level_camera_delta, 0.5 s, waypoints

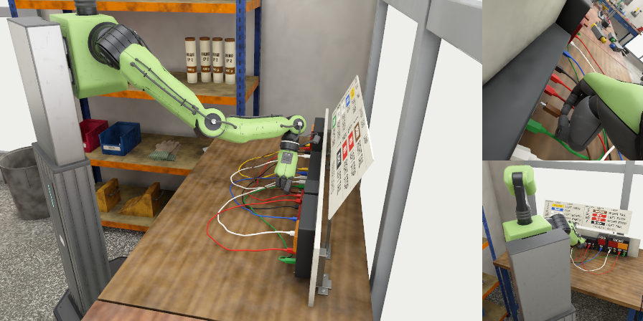R 154 661 1120, -1 100 7, -30 6 -95, 0, tips 17 39 106, 19 55 108, 6 45 63, -10 43 56. Base. Camera 697, 0 44 90, 100 0 0

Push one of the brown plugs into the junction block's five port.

R518499496504495500500t501508496i501493496m500500501r500500500
